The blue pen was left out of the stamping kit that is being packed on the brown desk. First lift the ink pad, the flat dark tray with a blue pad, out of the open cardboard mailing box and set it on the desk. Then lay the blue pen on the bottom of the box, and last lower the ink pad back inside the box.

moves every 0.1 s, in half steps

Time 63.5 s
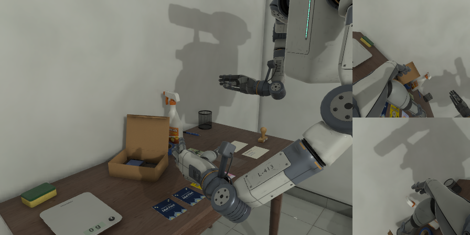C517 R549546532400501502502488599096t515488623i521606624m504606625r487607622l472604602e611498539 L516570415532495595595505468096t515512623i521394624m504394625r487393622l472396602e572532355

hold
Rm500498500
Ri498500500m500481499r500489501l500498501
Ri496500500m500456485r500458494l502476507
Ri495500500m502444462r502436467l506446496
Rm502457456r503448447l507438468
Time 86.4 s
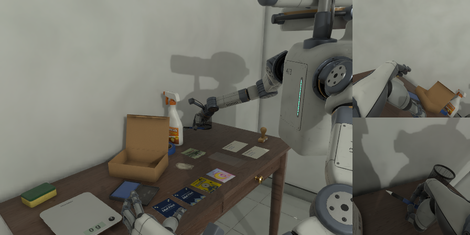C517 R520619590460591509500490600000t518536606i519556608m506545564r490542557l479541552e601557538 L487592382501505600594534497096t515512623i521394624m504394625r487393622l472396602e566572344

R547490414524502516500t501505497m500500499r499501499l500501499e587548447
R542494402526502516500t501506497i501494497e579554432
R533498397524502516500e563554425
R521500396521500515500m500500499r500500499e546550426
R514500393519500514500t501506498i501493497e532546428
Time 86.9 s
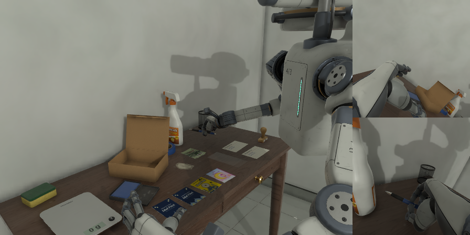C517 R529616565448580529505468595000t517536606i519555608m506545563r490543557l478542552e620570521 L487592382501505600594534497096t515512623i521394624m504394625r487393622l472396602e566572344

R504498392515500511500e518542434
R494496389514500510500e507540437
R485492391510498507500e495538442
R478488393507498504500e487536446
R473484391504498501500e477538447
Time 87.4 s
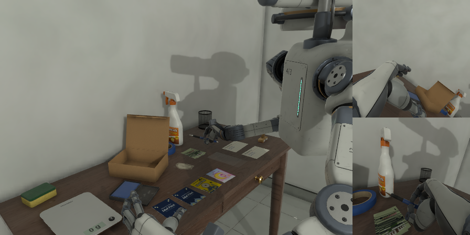C517 R527614537442572538508458590000t517536606i519555608m506545563r490543556l478542551e621580504 L487592382501505600594534497096t515512623i521394624m504394625r487393622l472396602e566572344

R464482391502496501500e466538446
R457478393498496499500e455536449
R453476402496496499500e444532464
R447476406493496496500i501494496e431530473
R443476413492494493500t502507497e418526481
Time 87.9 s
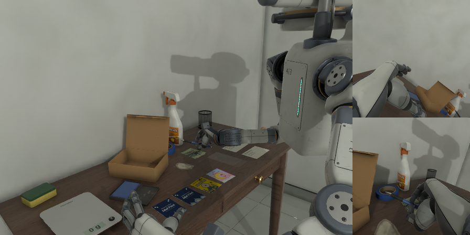C517 R516608509442573536505459591000t517536606i519555608m506545563r490543556l478542551e607590492 L487592382501505600594534497096t515512623i521394624m504394625r487393622l472396602e566572344

R437476420488494492500e413522471
R429476426486494491500e410516454
R419478436484494491500
R413482448483492488500
R407486463479492487500
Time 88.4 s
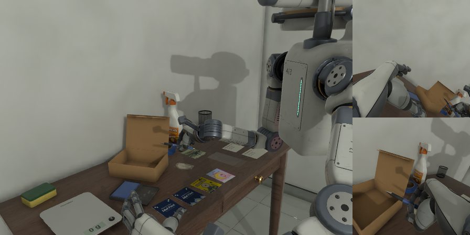C517 R496602490447582523497472596000t518536606i519555608m506545563r490543556l478542551e582593480 L487592382501505600594534497096t515512623i521394624m504394625r487393622l472396602e566572344

R400492478476492489500
R399502496478492489500e405472490
R397512515479492487500e404464525
R405516530480494490500e413458546
R417518538481496492500e427456553
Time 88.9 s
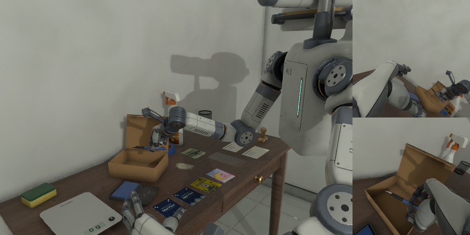C517 R469603489456590502488492599000t518536606i519555608m506545563r490543556l478542551e556585481 L487592382501505600594534497096t515512623i521394624m504394625r487393622l472396602e566572344

R437516535487496494500e446460546
R458512529491498495500e464470537
R478508518e482482524
R491504510t501505498
Rt502503499i501496497
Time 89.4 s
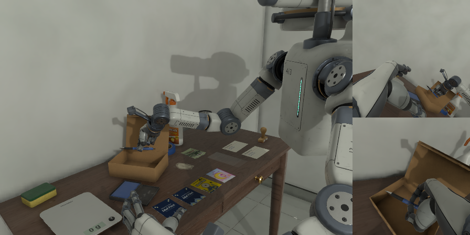C517 R459606494460591495486500599000t518536606i519555608m506545563r490543556l478542551e547577488 L487592382501505600594534497096t515512623i521394624m504394625r487393622l472396602e566572344

Rt501502499i500497498m500500501r500500501
Ri501497498m500500502l500499501
R500506500r500499502
R500514500t501503499m500500502l501499501
R500526500e502500513
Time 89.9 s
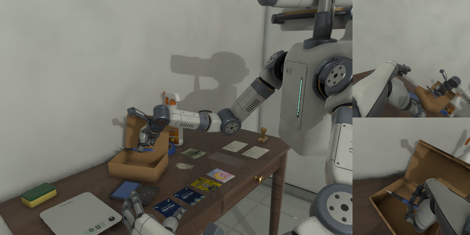C517 R459607494460591495486500599000t518535606i519555608m506545565r490542558l478541552e547578488 L487592382501505600594534497096t515512623i521394624m504394625r487393622l472396602e566572344

R500538500e504500516
R499550502
R502560501498500499500
R502560499
R500556500
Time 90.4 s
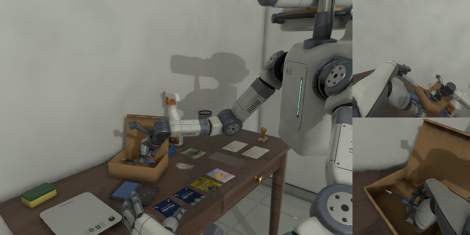C517 R459621494460591494486500599000t518535606i519555608m506545566r490542558l479541553e548579489 L487592382501505600594534497096t515512623i521394624m504394625r487393622l472396602e566572344

R500544500
R501530498
R501520498
R500510500
hold
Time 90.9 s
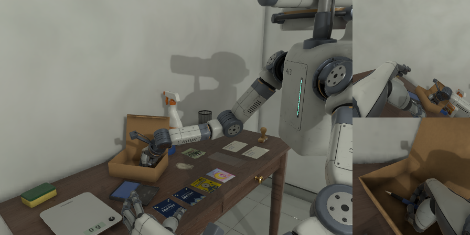C517 R459629494460591494486500599000t518535606i519555608m506545566r490542558l479541553e548579487 L487592382501505600594534497096t515512623i521394624m504394625r487393622l472396602e566572344

hold
hold
Rt500502499i500498499
Rt500500499i500499500
Rt500498500i500502500
Rt500496500i500504500
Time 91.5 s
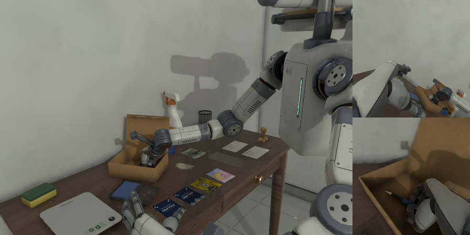C517 R459629494460591494486500599000t518534606i519555608m506545566r490542558l479541553e548579487 L487592382501505600594534497096t515512623i521394624m504394625r487393622l472396602e566572344

Rt500491501i499510499m500499502r500500502l500500502
Rt500494500m500499505r500498503l500499504
Rt500498500m500500506r500497504
Rm500500506r500498504l500500503
Rr500500502l500500502
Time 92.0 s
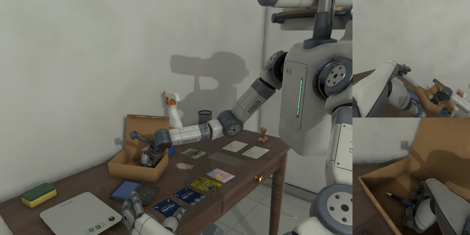C517 R459629494460591494486500599011t518528606i518565608m506544572r490539562l478540557e548579487 L487592382501505600594534497096t515512623i521394624m504394625r487393622l472396602e566572344

Rt499501500r500500502
Rm500500501r500500502l500500501
Rr500500502l501500501
hold
Rr500501501
Rl500499501
R500494500
R500486500
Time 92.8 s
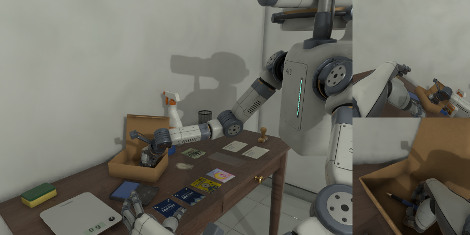C517 R459628494460591494486500599010t517529606i518566608m506544574r490540566l479539559e548579487 L487592382501505600594534497096t515512623i521394624m504394625r487393622l472396602e566572344

R499470502
R499450502
R499434498501498502500
R500426494503496505500
R500430487505492512500t499489501i498512500e505500518
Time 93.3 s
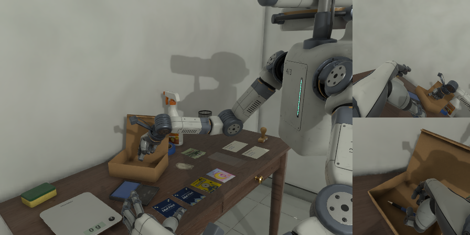C517 R458612494457590495484498599011t517529606i518566608m506544574r490540566l479539559e549579490 L487592382501505600594534497096t515512623i521394624m504394625r487393622l472396602e566572344

R496440480508486521500t498483509i497521513
R495458469514480529500t498477516i497531518
R495474461519474535500t500475516i499521515
R494486450525470535500t500481509
R494496446530466530500i501502500
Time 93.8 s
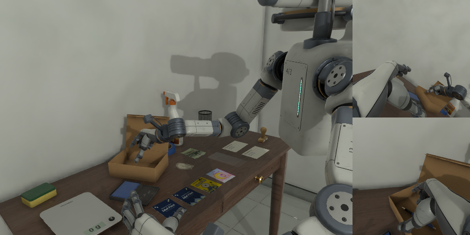C517 R456603483435576497466474590059t516496625i515597626m506544574r490540566l479539559e556583494 L487592382501505600594534497096t515512623i521394624m504394625r487393622l472396602e566572344

R490502443533464516500t499496500
R489506440536462498500
R488508442537464482500
R487508448534466471500
R487508454527470460500e455472490
